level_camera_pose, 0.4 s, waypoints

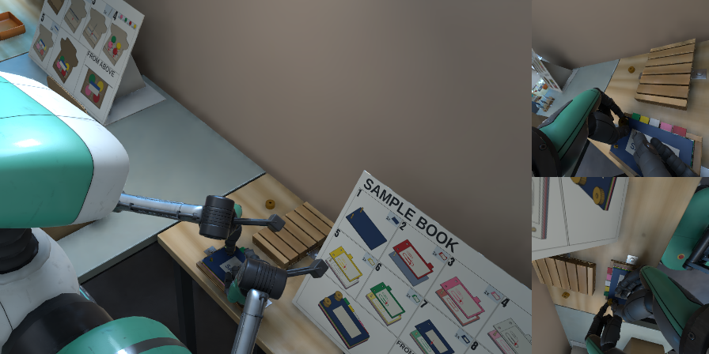R 2 936 776, -22 26 94, 7 97 -25, 17, tips 15 31 125, 21 63 125, 4 63 125, -12 63 121, -28 65 110. L -34 962 840, 0 100 3, -4 3 -100, 6, tips 15 -32 125, 15 -63 126, 6 -43 74, -10 -40 65, -22 -39 59. Base. Camera 1000, 3 68 74, 100 -4 0
R501734444478526594507597475017t500500500i500500500m500500500r500500500l500500500 L491741460500600503496503400006t500500500i500500500m500500500r500500500l500500500 B500500500

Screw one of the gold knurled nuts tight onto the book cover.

R501735444478525594507597475019m500504500r500499500 L491741460502600502419503441000t500487496i502511496m500500496r500500496l501499496
